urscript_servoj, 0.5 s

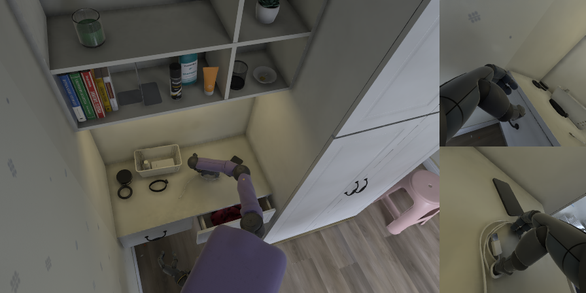R joints 77 62 -85 72 73 -110 162, 435 -561 16, -1 -1 -100, -89 -46 2, 71, tips 17 -2 106, 26 85 107, 7 85 107. L joints 19 21 -71 121 -53 -61 151, 400 -27 62, 54 -82 -21, -84 -55 0, 36, tips 17 -15 106, 26 -66 107, 7 -66 107. Torso joints 285. Camera 118 291 1688, 18 -53 -83, -89 -44 9
servoj([1.3462, 1.0820, -1.4858, 1.2491, 1.2763, -1.9149, 2.8295]) # right
rq_move(36) # right
set_thumb([0.017, -0.002, 0.106]) # right
set_index([0.026, 0.085, 0.107]) # right
set_middle([0.007, 0.085, 0.107]) # right
servoj([0.3321, 0.3703, -1.2387, 2.1175, -0.9274, -1.0650, 2.6346]) # left
rq_move(144) # left
set_thumb([0.017, -0.015, 0.106]) # left
set_index([0.026, -0.066, 0.107]) # left
set_middle([0.007, -0.066, 0.107]) # left
set_torso([0.285])

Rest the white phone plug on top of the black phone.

servoj([1.3877, 1.1308, -1.4570, 1.3303, 1.2778, -1.9655, 2.8234]) # right
rq_move(66) # right
set_thumb([0.017, 0.002, 0.106]) # right
set_index([0.026, 0.080, 0.107]) # right
set_middle([0.007, 0.080, 0.107]) # right
rq_move(145) # left
set_thumb([0.017, -0.015, 0.105]) # left
set_middle([0.007, -0.066, 0.106]) # left
